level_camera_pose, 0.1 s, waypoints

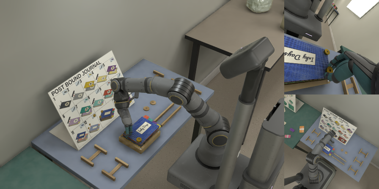R -23 1202 1166, 1 100 0, 25 0 -97, 17, tips 13 25 104, 18 54 105, 4 55 105. Base. Camera 1264, 2 64 76, 100 -4 0
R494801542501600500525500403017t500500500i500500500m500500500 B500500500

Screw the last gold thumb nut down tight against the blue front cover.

R494800541500600500437500422002t501511497i500493498m500496499 B501500500
